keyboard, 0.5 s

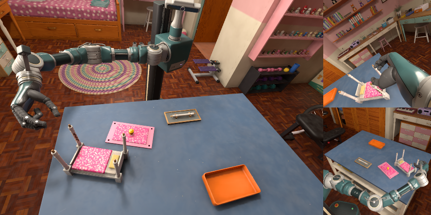R -296 399 289, 83 41 -38, -41 -1 -91, 30, tips 15 24 124, 23 69 126, 6 69 125, -10 41 66, -21 39 60. Base. Camera 611, 9 72 68, 99 -13 0

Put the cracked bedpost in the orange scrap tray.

> a13 f72 s6 k6 e1 l15
